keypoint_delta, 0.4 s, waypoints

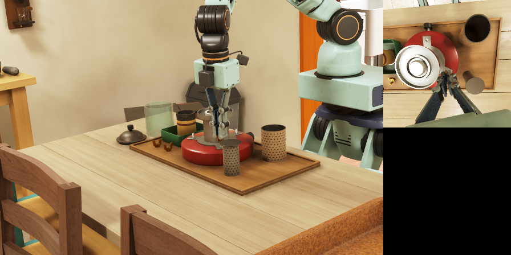R 41 453 1461, 0 100 6, 76 4 -65, 3. Base. Camera 547, -2 29 96, 100 7 0

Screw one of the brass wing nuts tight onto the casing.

R497501498504501497497501503 B500500500
